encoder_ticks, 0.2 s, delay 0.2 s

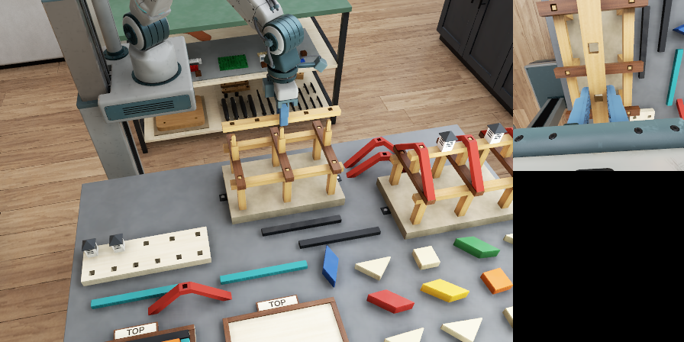R joints 55 32 -1 84 1 64 -56, 375 -470 1119, 0 0 -100, -1 -100 0, 22. Torso joints 611. Base. Camera 169 -1289 1816, 11 68 -73, 98 -20 -4
2678,2416,2033,3000,2058,2777,1409,22,611,0,0,2048

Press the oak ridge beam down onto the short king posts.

2677,2437,2033,3031,2059,2725,1408,0,611,0,0,2048
